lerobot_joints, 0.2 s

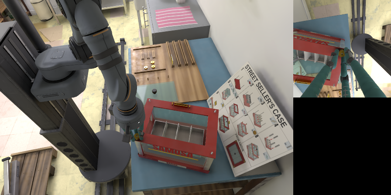R joints 3 59 30 123 -8 31 166, 360 -280 198, 0 1 -100, -83 -56 -1, 23. Torso joints 879. Base. Camera 439 -643 875, -3 63 -77, 99 -9 -10
{"j1.pos": 3.5, "j2.pos": 58.5, "j3.pos": 30.4, "j4.pos": 123.4, "j5.pos": -7.5, "j6.pos": 31.2, "j7.pos": 165.6, "grip.pos": 18, "t1.pos": 879.4, "forward.pos": 0.0, "left.pos": 0.0, "turn_left.pos": 0.0}

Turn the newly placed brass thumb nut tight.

{"j1.pos": 3.3, "j2.pos": 58.8, "j3.pos": 30.3, "j4.pos": 123.4, "j5.pos": -7.2, "j6.pos": 31.2, "j7.pos": 166.8, "grip.pos": 0, "t1.pos": 879.4, "forward.pos": 0.0, "left.pos": 0.1, "turn_left.pos": 0.0}
